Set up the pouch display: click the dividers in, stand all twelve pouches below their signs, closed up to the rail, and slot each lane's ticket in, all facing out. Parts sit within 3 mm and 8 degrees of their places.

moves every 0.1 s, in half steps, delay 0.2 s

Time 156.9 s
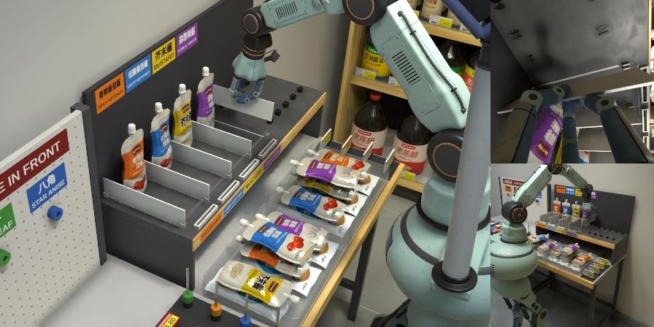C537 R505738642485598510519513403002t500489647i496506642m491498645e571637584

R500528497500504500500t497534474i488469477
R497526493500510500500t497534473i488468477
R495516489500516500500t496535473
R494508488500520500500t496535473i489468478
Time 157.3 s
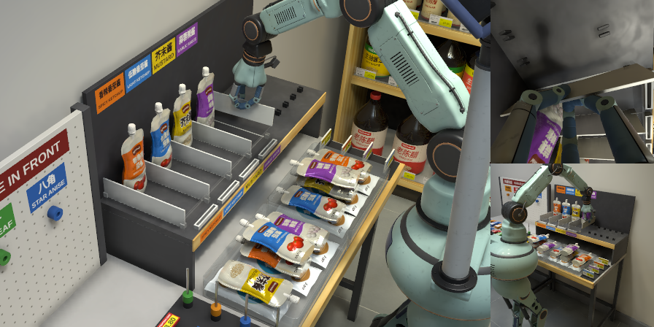C537 R505744642485598510518513403002t500489647i496506642m491498645e570639585

R494502491500518500500t496535473
R495500494500512500500t496535473i490468478
R498498496500506500500t496535473
Rt496535473i490468479
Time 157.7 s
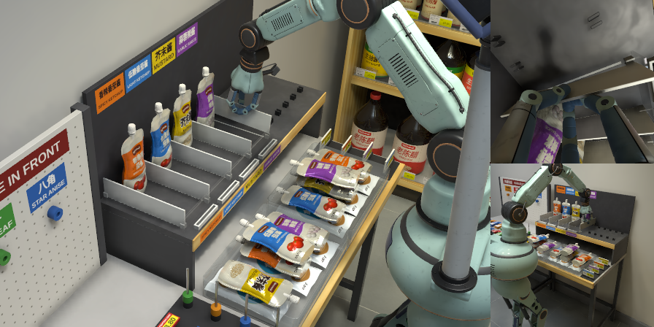C537 R504746639487598512506513401002t500489647i496506642m491499645e568640584

Rt496535473
Rt496535473
Rt496535473
Rt496535473i491467480
R500502500500492500500t496535473
R500504497500486500500t495535473
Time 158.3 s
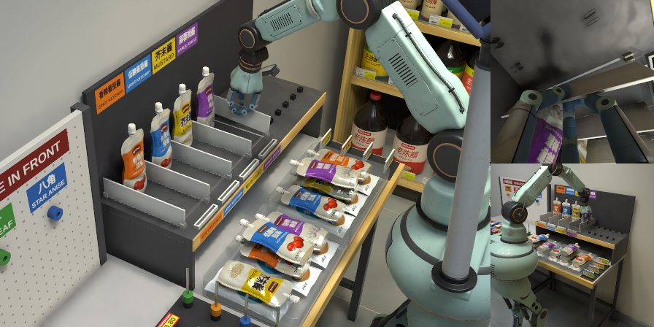C537 R504746639487598512503513401002t500489647i497506642m491499645e568640583

R500510497500488500500t495535473
R500516500t495535472
R502522501t495535472i492467480
R500526500t495535472
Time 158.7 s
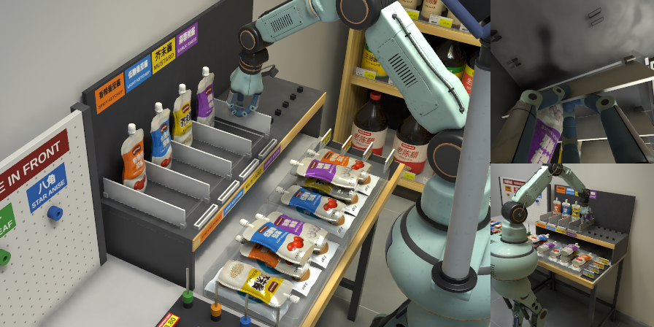C537 R503747639486598511510513401002t500489647i497506642m492499645e568640584

R501526498t495535472
R501522498t495535473
R501524498t495535473
R502522501t500533476i475478470m536486467
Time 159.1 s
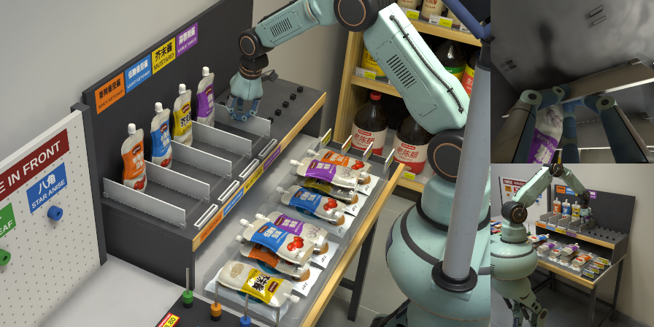C537 R503751639485598512510514401002t500489647i497506642m491499644e567642585

R502514501
R502504501
R503500500
R503498500
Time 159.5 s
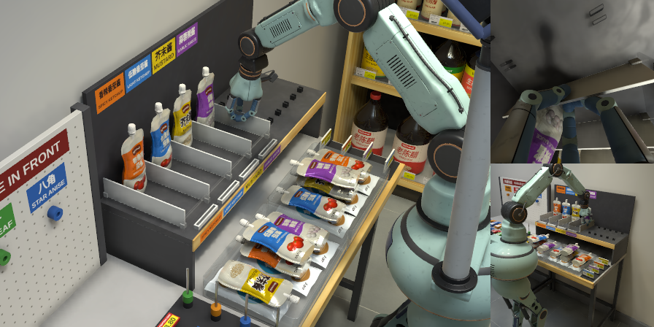C537 R503751639486598512510514401003t500489646i495507642m491499644e567642584

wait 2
Rt500519489i485487486m523491484
Rt500502499i498498499m503499499
Rt500498500i502501500m499501500
Rt500496500i504501500m497502500
hold
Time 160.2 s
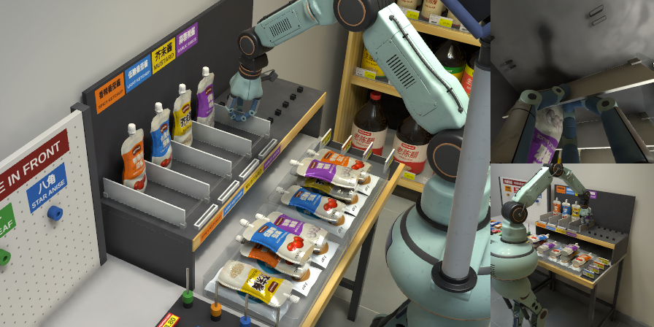C537 R503750639486598512510513401006t500488647i495509642m490499645e567642584

hold
Rt500500499i502499500
Rt500501500
Rt500501500
Ri502499501
Ri502498501
hold
Ri502498501
R502490501
R501472498i503498501
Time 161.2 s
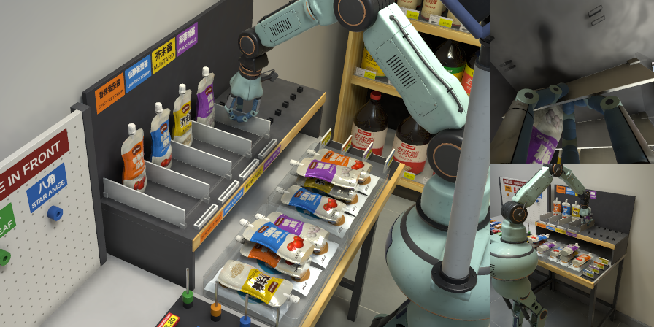C537 R503750639486598511510513401009t500485647i498510642m487501645e567642584

R501462498499506502500t500491500i518504503m492507501
R501466498496516502500t500477499i535510502m482515501
R500480497494530505500t500468500i539515503m472521502
R500490497491546509500t500469500i534516502m472520501
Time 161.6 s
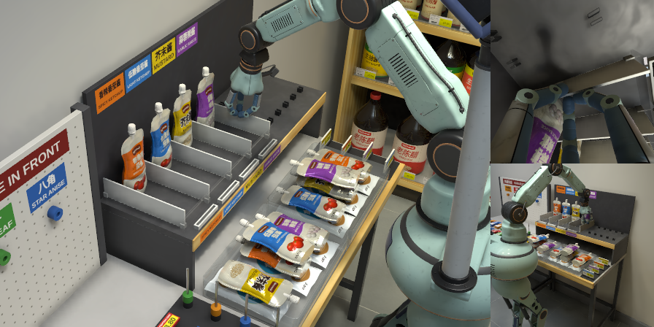C537 R504746638486598511508513401011t500483647i503510643m486502645e569639583

R498494496489556509500i523511501
R496492492487560511500i511505500m490507499
R494490491487562511500i504501500
R494488488487562511500
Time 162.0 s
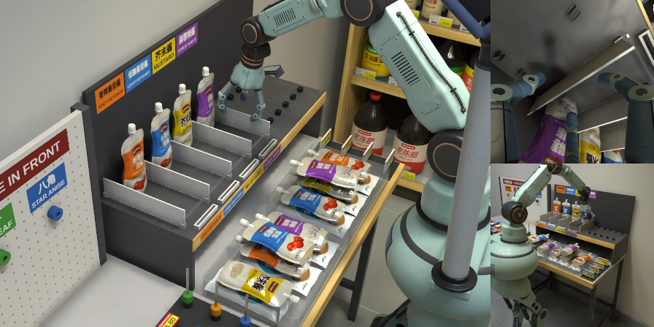C537 R504742638484598510477506403086t500448647i544526647m457524647e570638582

R492490487487562511500m499501500
R494490488487562511500
R494488488487560511500
R493486485487562511500
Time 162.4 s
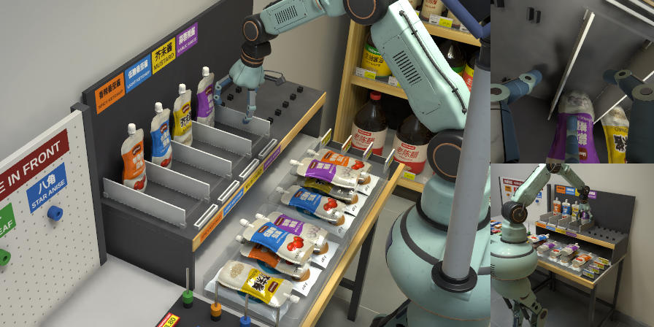C537 R502740635481598509436494424094t500445647i548528647m453527647e571636581

R495488486487560511500
R494490488487560511500
R492488487486562512500
R493488485487562511500
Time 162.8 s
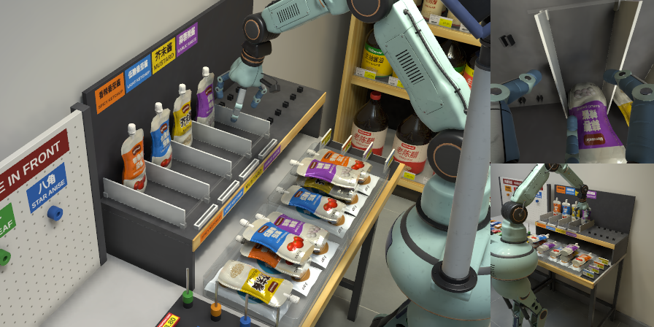C537 R501737632477597510410482461094t500445647i548528647m453527647e572633579

R495488486487560511500
R494490488487556511500
R494490491489550509500
R494492491491542506500
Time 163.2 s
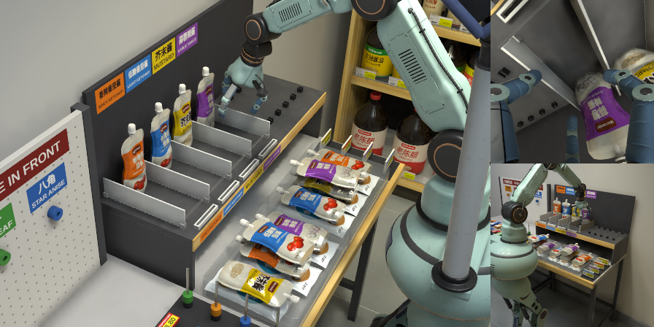C537 R499735629474596512404473507094t500445647i548528647m453527647e574631576

R496494492494532505500
R497496493496522505500
R500498497498512503500
hold
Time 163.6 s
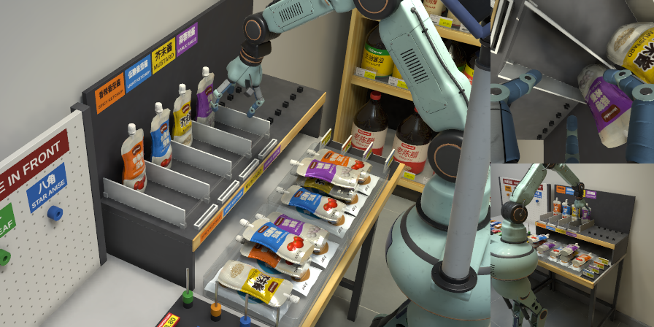C537 R498733627473595514413470539094t500445647i548528647m453527647e574629574

hold
hold
R500498500
hold
R499498502
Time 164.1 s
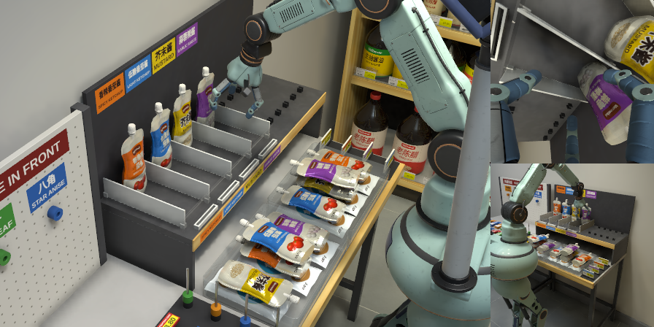C537 R498733627472595514416469544094t500445647i548528647m453527647e574629574

Re505512496
Re507520493
Re511526491
R501490498e513522489
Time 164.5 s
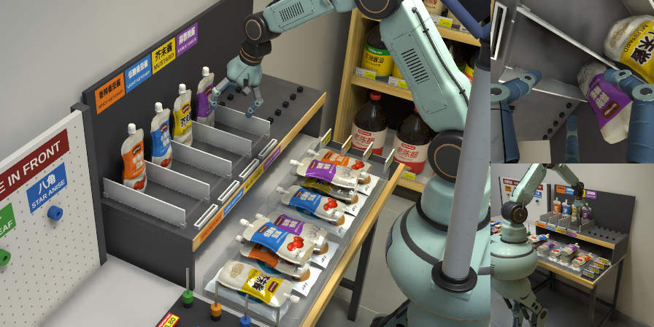C537 R498733627472595514416469544094t500445647i548528647m453527647e575629574

Re511526491
Re511530491
Re511534491
R500496500500502500500e511536491
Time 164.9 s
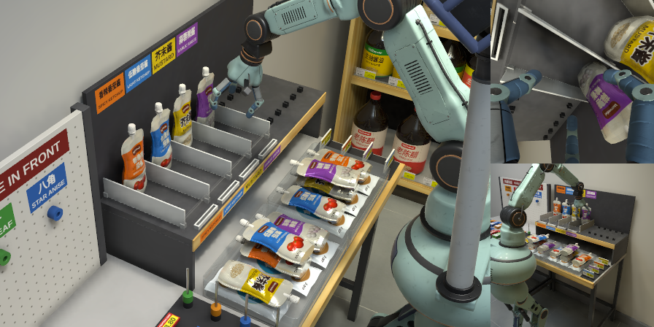C537 R498733627472595514416469544094t500445647i548528647m453527647e577635572

R499498502e511538491
R499500502500500500500e511538491
Re510538493
R500498500e510536493
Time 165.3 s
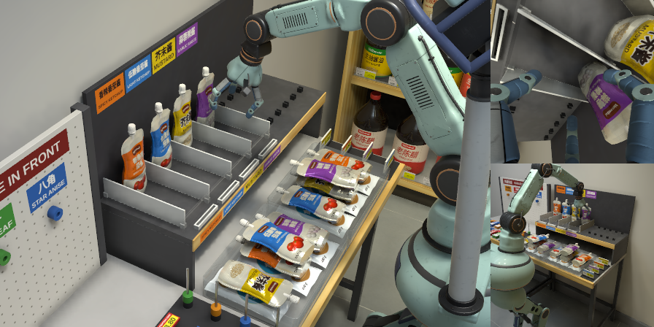C537 R498733627473595514416469544094t500445647i548528647m453527647e580643570

Re507536493
Re507536493
Re506534495
Re505534496
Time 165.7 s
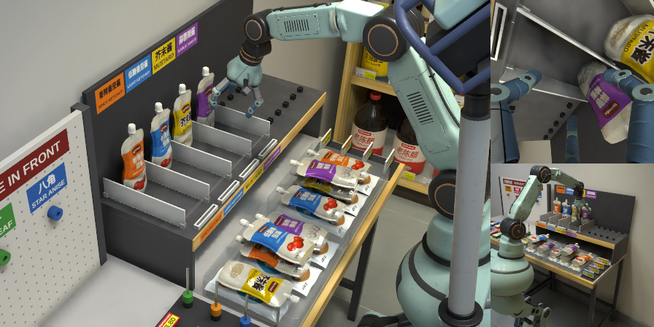C537 R498732627472595514416469544094t500445647i548528647m453527647e582651568

Re505534496
Re505536496
Re502538497
R500502500e502536497
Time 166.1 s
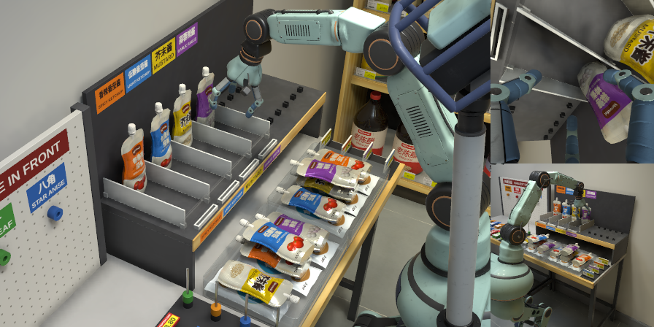C537 R498732627473595514416469544094t500445647i548528647m453527647e583658567

Re501530498
Re501526498
Re500524500
Re500520500
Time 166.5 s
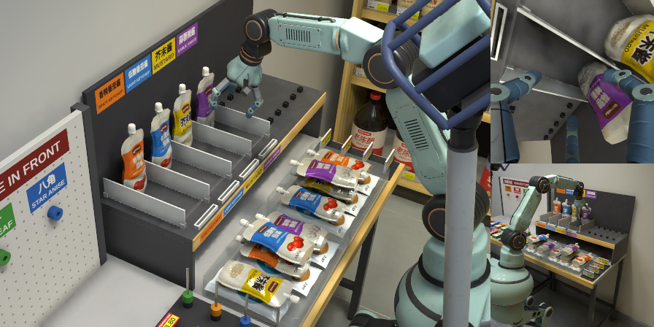C537 R498732627472595514416469544094t500445647i548528647m453527647e584666566

R497502500
Re500512500
R500504500
hold
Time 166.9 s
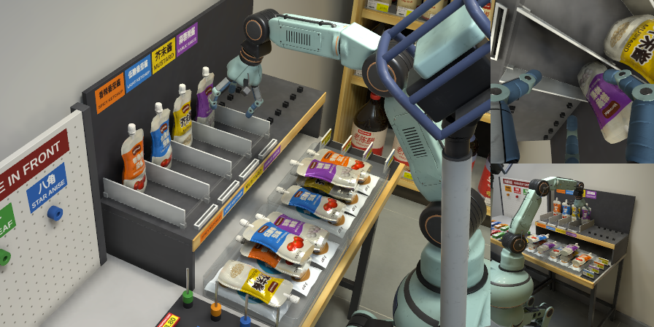C537 R498732627472595514416469544094t500445647i548528647m453527647e584670566

hold
hold
hold
hold
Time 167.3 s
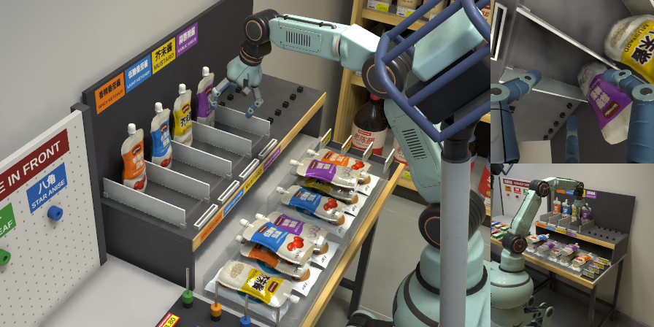C537 R498733627472595514416469544094t500445647i548528647m453527647e584671566

R496504502504498505500
R495506504508498513500
R494510505511496523500
R490514507513494529500
R490514510515494531500
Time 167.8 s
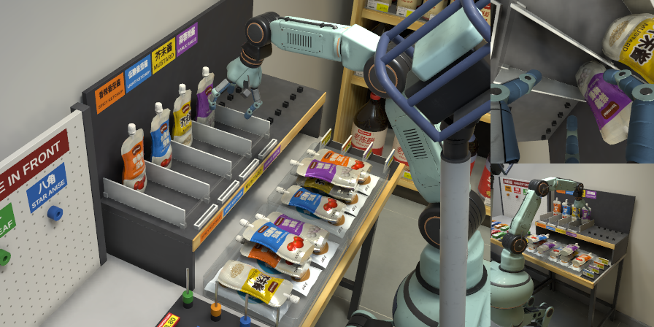C537 R497733628468593516417464543094t500445647i548528647m453527647e586670565

R491512509514496525500
R494510505510498517500
R496506502506498512500
R499504502503500507500
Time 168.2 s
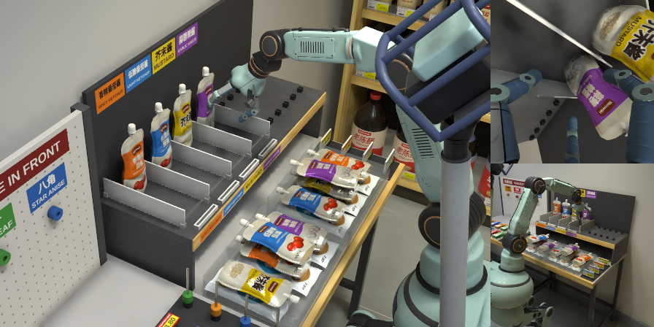C537 R495736630449583523425444535094t500445647i548528647m453527647e591666561

hold
hold
hold
hold
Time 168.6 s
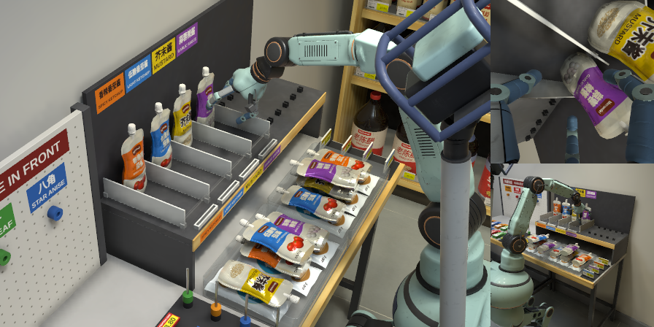C537 R494737630444579525428439533094t500445647i548528647m453527647e592665560

R489502505
R476506510500502500500
R468510514
R465510514502502501500
R472508512502502501500
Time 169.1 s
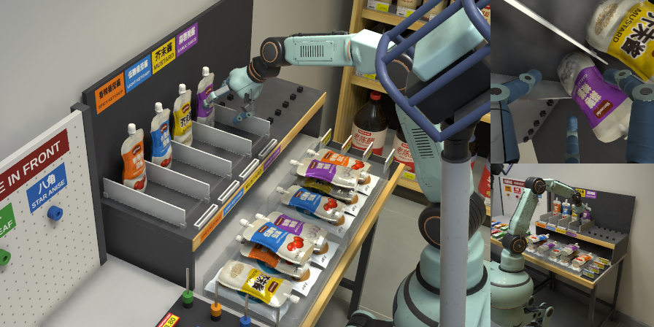C537 R491737631445579526428439534094t500445647i548528647m453527647e591666562

R477506508500502500500t500503500i497498500m502499500
R486504505500502500500t500504500i496498500m505497500
R493500503t500504500m504498500
R497498500t500499500i499500500m501500500
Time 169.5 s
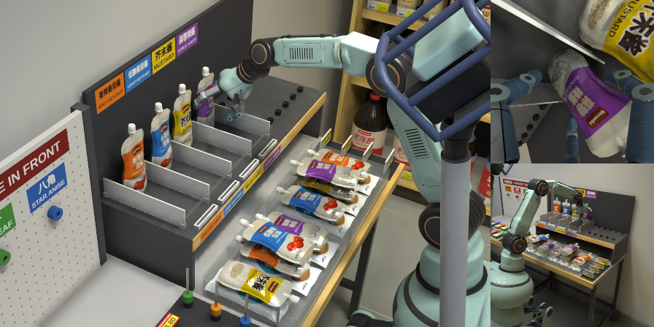C537 R485739634445579527429439534092t500446647i547527647m453527647e586669565

R499498502t500504500i495497500m505497500
R499498502i496498500m504498500
R497498500t500505500i496498500m504498500
R497498500t500505500i496498500m505498500
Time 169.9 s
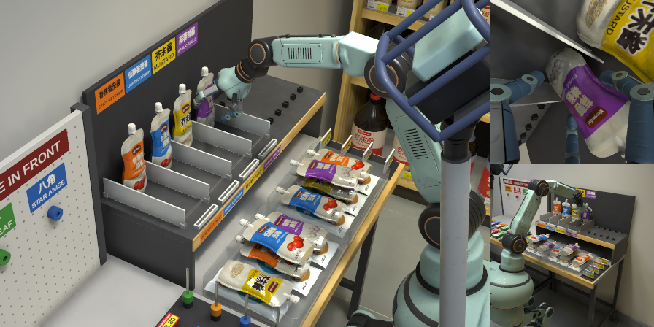C537 R484739634445579527429439534084t500450647i544525647m457524647e585670565

R496498502t500505500i496498500
Rt500505500i496498500m505498500
R497498500t500505500i491496500m505498500
R497496500t500505500i495498500m505498500
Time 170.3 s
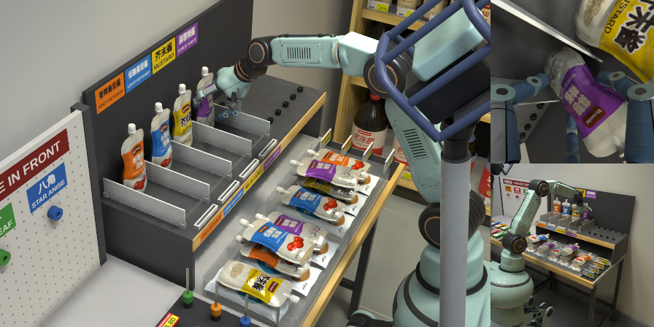C537 R484738634445579527429439535075t500456647i541523647m460522647e585670566

Rt500505500i495498500m505498500
R499498502i494498499m505498499
Rm506498499
Rt500503499
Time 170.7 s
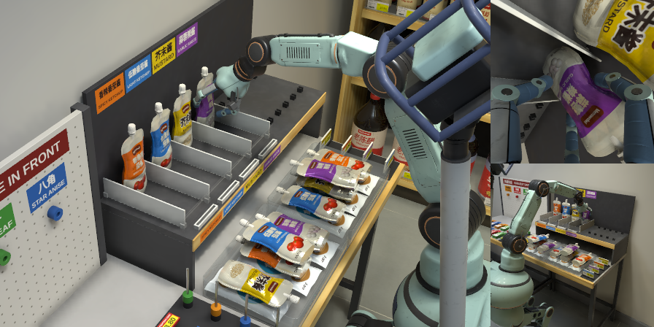C537 R483738634445579527429439534066t500462647i538520647m462520647e584671566

Rt500507498i491496498m510496498
Rt500502499i497500499m503500499
Rt500504499i491497498m508497498
Rt500496501i497501500m503501500
